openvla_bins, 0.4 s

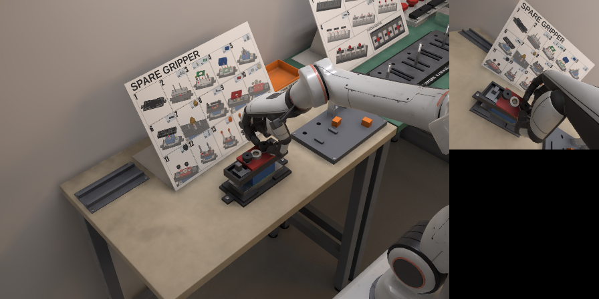R 100 -2 1268, 3 74 67, -66 -49 57, 14, tips 23 40 155, 27 89 157, 9 63 99, -14 58 88, -30 58 79. Base. Camera 942, -4 -74 -67

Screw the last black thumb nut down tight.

128 128 128 128 128 128 6 121 135 127 136 121 127 128 128 128 128 128 128 128 128 128 128 128 128
